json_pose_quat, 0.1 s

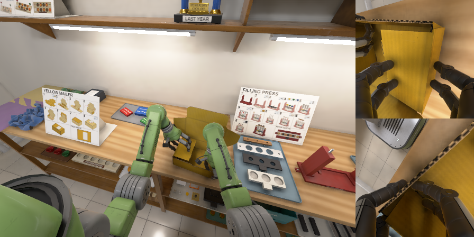R 469 -67 26, -16 -17 -97, 77 59 -23, 5, tips 19 -19 145, 18 1 142, -18 19 145, -18 -10 144. L 548 114 75, 6 -47 -88, 9 88 -46, 65, tips 18 38 147, 18 -42 147, -18 -37 147, -18 36 147. Base. Camera 113 22 677, 72 19 -66, 26 -97 0
{"right": {"position": [0.469, -0.067, 0.026], "rotation": [0.035, -0.437, -0.892, 0.114], "gripper": 0.005, "thumb": [0.019, -0.019, 0.145], "index": [0.018, 0.001, 0.142], "middle": [-0.018, 0.019, 0.145], "ring": [-0.018, -0.010, 0.144]}, "left": {"position": [0.548, 0.114, 0.075], "rotation": [0.038, 0.037, 0.970, -0.239], "gripper": 0.065, "thumb": [0.018, 0.038, 0.147], "index": [0.018, -0.042, 0.147], "middle": [-0.018, -0.037, 0.147], "ring": [-0.018, 0.036, 0.147]}, "base": [0.000, 0.000, 0.000]}

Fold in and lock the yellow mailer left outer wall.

{"right": {"position": [0.469, -0.068, 0.024], "rotation": [0.036, -0.437, -0.890, 0.125], "gripper": 0.000, "thumb": [0.018, 0.006, 0.132], "index": [0.020, -0.032, 0.116], "middle": [-0.015, -0.005, 0.135], "ring": [-0.015, 0.022, 0.121]}, "left": {"position": [0.549, 0.116, 0.060], "rotation": [0.054, 0.040, 0.985, -0.161], "gripper": 0.058, "thumb": [0.018, 0.040, 0.147], "index": [0.018, -0.036, 0.147], "middle": [-0.018, -0.031, 0.147]}}
